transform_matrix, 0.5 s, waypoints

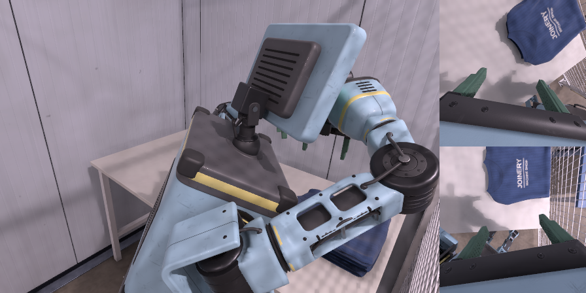R 342 121 1233, 11 17 -98, 84 -54 0, 99. L 291 432 1169, 15 -12 -98, -4 -99 12, 98. Base. Camera 26 -603 1560, 1 91 -41, 100 0 2
right matrix: 0.532 0.839 0.114 0.342 0.822 -0.544 0.169 0.121 0.204 0.003 -0.979 1.233; gripper: 0.099
left matrix: 0.987 -0.036 0.154 0.291 -0.017 -0.992 -0.125 0.432 0.158 0.120 -0.980 1.169; gripper: 0.098
base: 0.000 0.000 0.000

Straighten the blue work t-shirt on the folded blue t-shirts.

right matrix: 0.531 0.841 0.103 0.340 0.824 -0.541 0.167 0.121 0.196 -0.004 -0.981 1.223
left matrix: 0.988 -0.034 0.153 0.291 -0.015 -0.992 -0.123 0.432 0.156 0.120 -0.980 1.169; gripper: 0.101
